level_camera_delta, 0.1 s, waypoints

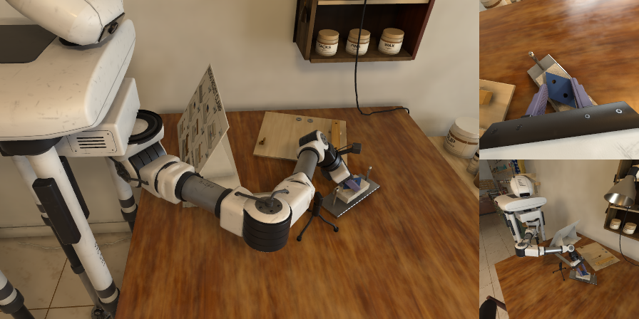R 358 752 783, 67 74 10, 15 0 -99, 44. Base. Camera 1616, 0 65 76, 100 0 0

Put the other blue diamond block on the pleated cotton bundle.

R501500501500500500509 B501499500
